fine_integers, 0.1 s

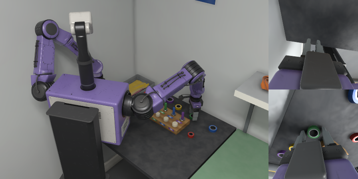R 514 -456 20, 0 0 -100, -93 -37 0, 58. L 361 100 168, 0 0 -100, -48 -88 0, 20. Base. Camera -874 -492 1159, 79 24 -57, 28 -96 -2
51443,-45647,2015,-25988,17599,35,5832,36090,10006,16776,-30446,7718,-11,2018,0,0,0

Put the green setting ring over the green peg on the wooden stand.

51437,-45682,1639,-25983,17623,47,5832,36073,10002,16785,-30447,7718,-10,2018,2,3,0
